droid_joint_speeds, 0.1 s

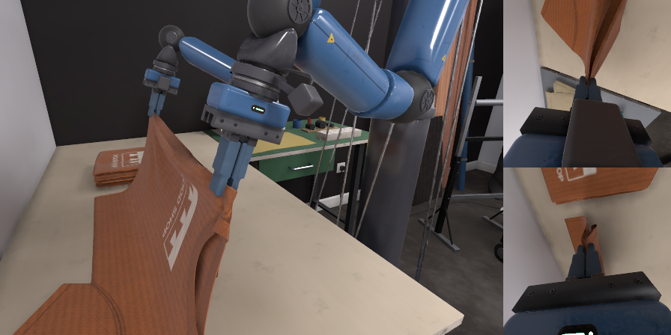R joints 16 14 104 5 -99 -104, 562 -330 1058, 34 0 -94, -94 0 -34, 7. L joints 8 12 107 3 -99 -97, 561 271 1058, 34 0 -94, -94 -1 -34, 6. Torso joints 830. Base. Camera 681 602 1214, -41 -84 -35, -90 44 0

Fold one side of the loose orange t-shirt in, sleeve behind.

[0.01, -0.07, 0.05, 0.00, 0.02, -0.01, 0.93, 0.03, -0.06, 0.03, 0.01, 0.03, -0.02, 0.93, 0.000, 0.000, 0.000, 0.00]
